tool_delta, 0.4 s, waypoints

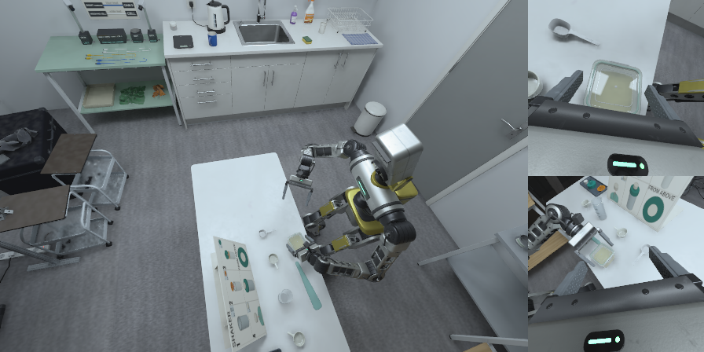R 248 984 510, -21 59 -78, -96 0 26, 110. L 291 1177 359, -35 62 70, 90 0 45, 110. Base. Camera 1231, 8 83 55, 100 -9 0

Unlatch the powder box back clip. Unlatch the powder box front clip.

R451490579534519481500 L494500446500508500500 B500500500
